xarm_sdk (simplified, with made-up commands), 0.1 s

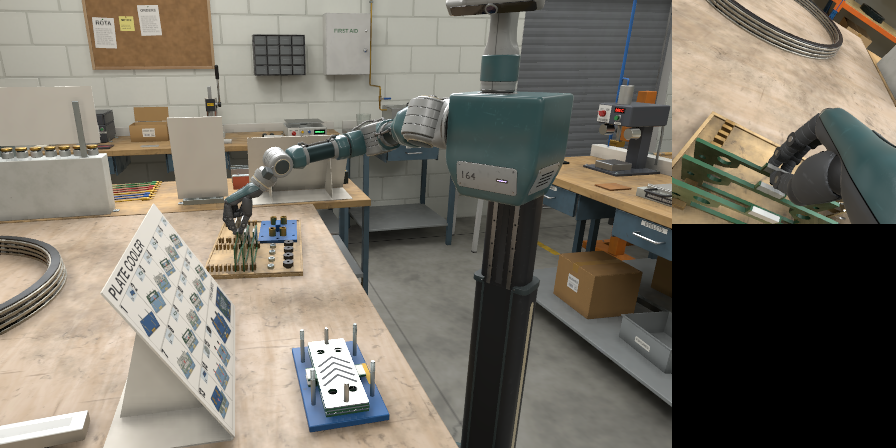R 302 -621 98, 16 7 -98, 73 -68 7, 0, tips 15 39 124, 24 53 126, 6 54 125, -10 40 60, -21 39 54. Base. Camera 1009 478 545, -67 -67 -32, -71 71 0
arm.set_servo_cartesian([302.1, -621.5, 97.7, 176.0, -9.4, 48.0])
arm.set_gripper_position(0)
arm.move_thumb(14.9, 39.4, 124.4)
arm.move_index(23.6, 52.8, 126.2)
arm.move_middle(6.3, 53.7, 125.2)
arm.move_ring(-9.7, 40.0, 60.5)
arm.move_little(-20.7, 39.5, 54.5)
base.move(0.0, 0.0, 0.0)

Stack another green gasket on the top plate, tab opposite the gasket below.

arm.set_servo_cartesian([302.0, -620.9, 120.1, 175.9, -9.4, 48.0])
arm.move_thumb(17.2, 56.9, 117.2)
arm.move_index(21.1, 42.3, 122.1)
arm.move_middle(5.6, 45.3, 121.3)
arm.move_ring(-9.8, 40.1, 58.2)
arm.move_little(-20.6, 39.5, 52.9)
